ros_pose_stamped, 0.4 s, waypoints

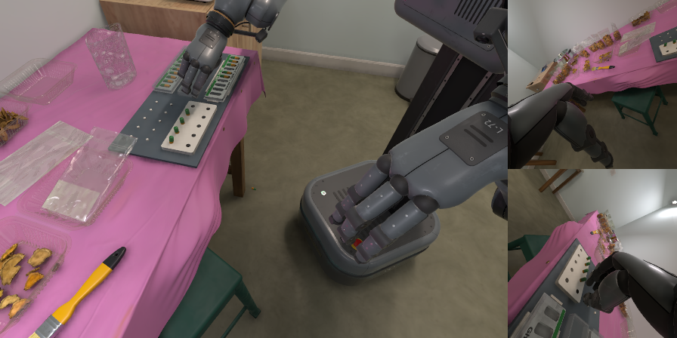R 567 -211 803, 43 -13 -89, 61 77 18, 13, tips 17 32 124, 25 62 124, 6 61 124, -13 40 67. L 449 274 935, 0 0 -100, -100 0 0, 96, tips 17 13 122, 29 -106 123, 6 -107 125, -18 -107 121. Camera 652 367 1206, -24 -58 -78, -93 37 1
right_pose: {position: {x: 0.5673, y: -0.2107, z: 0.8029}, orientation: {x: 0.337, y: 0.913, z: 0.013, w: 0.231}}
right_gripper: {position: 0.0132}
right_thumb: {thumb_x: 0.0170, thumb_y: 0.0320, thumb_z: 0.1236}
right_index: {index_x: 0.0249, index_y: 0.0618, index_z: 0.1243}
right_middle: {middle_x: 0.0056, middle_y: 0.0615, middle_z: 0.1241}
right_ring: {ring_x: -0.0131, ring_y: 0.0404, ring_z: 0.0666}
left_pose: {position: {x: 0.4490, y: 0.2736, z: 0.9353}, orientation: {x: 0.707, y: -0.707, z: 0.000, w: 0.000}}
left_gripper: {position: 0.0960}
left_thumb: {thumb_x: 0.0169, thumb_y: 0.0127, thumb_z: 0.1219}
left_index: {index_x: 0.0291, index_y: -0.1060, index_z: 0.1235}
left_middle: {middle_x: 0.0056, middle_y: -0.1069, middle_z: 0.1246}
left_ring: {ring_x: -0.0180, ring_y: -0.1070, ring_z: 0.1210}

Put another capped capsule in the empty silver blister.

right_pose: {position: {x: 0.5993, y: -0.1800, z: 0.7952}, orientation: {x: 0.281, y: 0.902, z: 0.018, w: 0.328}}
right_gripper: {position: 0.0130}
right_thumb: {thumb_x: 0.0171, thumb_y: 0.0318, thumb_z: 0.1236}
right_index: {index_x: 0.0247, index_y: 0.0619, index_z: 0.1243}
right_middle: {middle_x: 0.0056, middle_y: 0.0611, middle_z: 0.1241}
right_ring: {ring_x: -0.0131, ring_y: 0.0404, ring_z: 0.0667}
left_pose: {position: {x: 0.4489, y: 0.2738, z: 0.9352}, orientation: {x: 0.707, y: -0.707, z: 0.000, w: 0.001}}
